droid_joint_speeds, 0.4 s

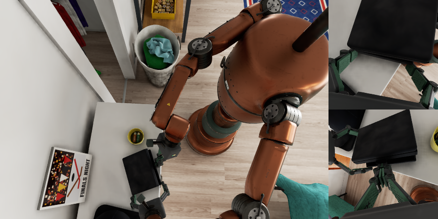R joints 97 -15 -55 38 -112 66 45, 502 441 92, 28 44 -85, 48 -83 -28, 0. L joints 27 75 -17 59 -75 89 -85, 539 553 13, 18 -47 -87, -92 -38 1, 130. Torso joints 644. Camera 471 494 1002, 1 -33 -95, -100 -5 0

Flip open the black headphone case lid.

[0.05, 0.13, -0.09, 0.13, -0.43, -0.45, 0.10, 1.00, 0.00, 0.00, 0.00, 0.00, 0.00, 0.00, 0.00, 0.13, 0.001]
